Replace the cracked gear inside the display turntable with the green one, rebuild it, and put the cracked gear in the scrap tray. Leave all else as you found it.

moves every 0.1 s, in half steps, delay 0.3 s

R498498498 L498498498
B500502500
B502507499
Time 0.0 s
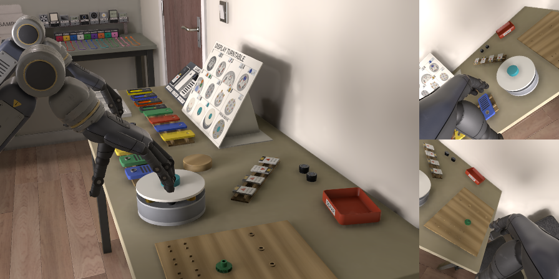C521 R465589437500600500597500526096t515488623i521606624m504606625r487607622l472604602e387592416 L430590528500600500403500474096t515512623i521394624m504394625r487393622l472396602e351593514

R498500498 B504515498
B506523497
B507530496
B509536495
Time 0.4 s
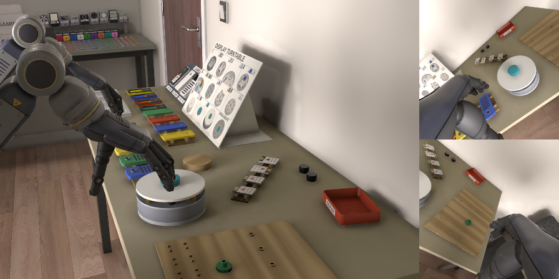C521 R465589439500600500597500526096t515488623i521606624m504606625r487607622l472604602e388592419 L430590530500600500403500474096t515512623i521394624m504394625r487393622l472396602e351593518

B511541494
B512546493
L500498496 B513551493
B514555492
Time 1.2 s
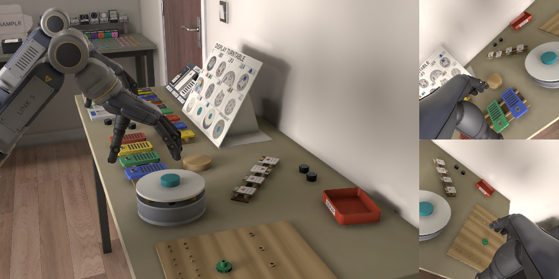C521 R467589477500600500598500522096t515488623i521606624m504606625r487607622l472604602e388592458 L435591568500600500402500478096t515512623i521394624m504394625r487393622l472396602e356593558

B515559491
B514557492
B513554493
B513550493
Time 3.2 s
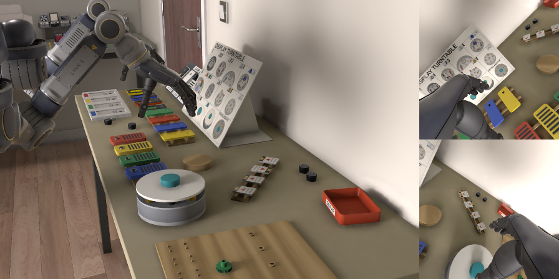C521 R472589536500600500599500516096t515488623i521606624m504606625r487607622l472604602e393592522 L447591629500600500401500484096t515512623i521394624m504394625r487393622l472396602e367593624

R502496498502500498500
R508488499506502496500e512504499
R516476499509504493500e522504500
R524468498513506489500e530504500
R532458497517508487500e540506499
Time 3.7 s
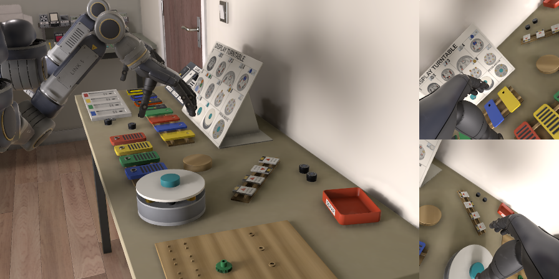C521 R473589536501600501599499516096t515488623i521606624m504606625r487607622l472604602e394592522 L447590629500600500401500484096t515512623i521394624m504394625r487393622l472396602e367593624

R538448495521508482500e550508496
R540438495522508478500e560510493
R540430495524508476500e567512489
R540426495526508474500e571510484 L498498498
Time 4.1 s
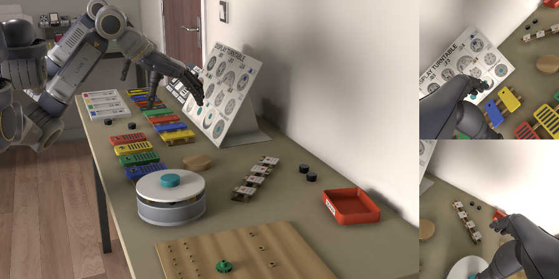C521 R480581536510599511599489510096t515488623i521606624m504606625r487607622l472604602e403593522 L447590629500600500401500484096t515512623i521394624m504394625r487393622l472396602e367593624

R536424495526504474500e578514476
R530424498524502472500e584514469
R526428498522500472500e585516461
R518438503518496473500e586516451
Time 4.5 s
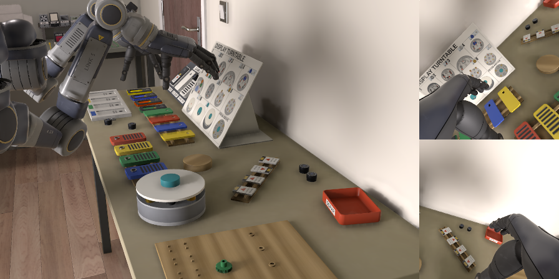C521 R489565536529592527595470501096t515488623i521606624m504606625r487607622l472604602e418596518 L447590629500600500401500484096t515512623i521394624m504394625r487393622l472396602e366593624

R511450507514492475500e586516443
R503464512510488477500e581514435
R497476514505484482500e581508427
R489488517497480482500e578502422
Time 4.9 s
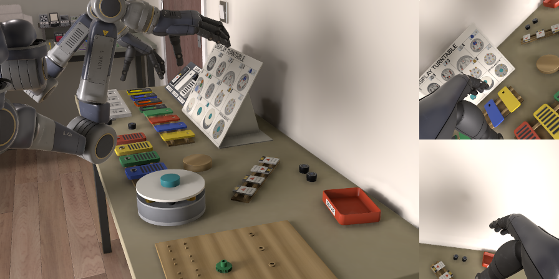C521 R495550537547579540587451496096t515488623i521606624m504606625r487607622l472604602e437599508 L447590629500600500401500484096t515512623i521394624m504394625r487393622l472396602e366593624

R483498517491474483500e574496416
R475510516483468485500e567488412
R471528512475468490500e561484409
R472550506471470494500e553484406
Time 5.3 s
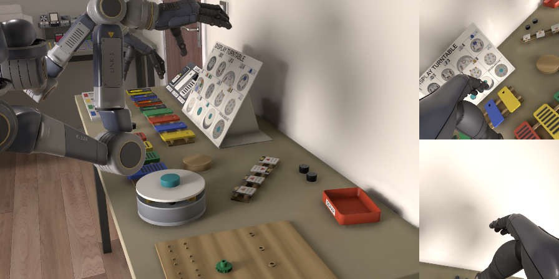C521 R495546542552572546579439507096t515488623i521606624m504606625r487607622l472604602e454600491 L447591629500600500401500484096t515512623i521394624m504394625r487393622l472396602e366593624

R474570498468472503500e543484406
R475586488467474509500e534482403
R478598478467478513500e524482404
R479604468467482517500e517484406
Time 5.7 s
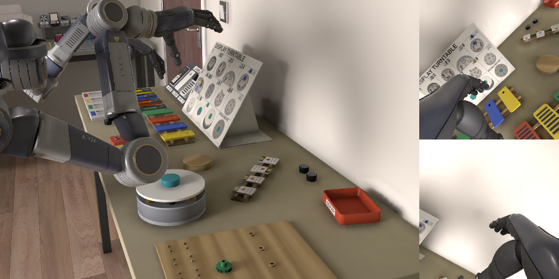C521 R489555544546578543570438536096t515488623i521606624m504606625r487607622l472604602e465596470 L447591629500600500401500484096t515512623i521394624m504394625r487393622l472396602e366593624

R477604460468486521500e509484417
R476598452470488524500e502484428
R476592450472492526500e500486428
R476582448476494524500e495486440
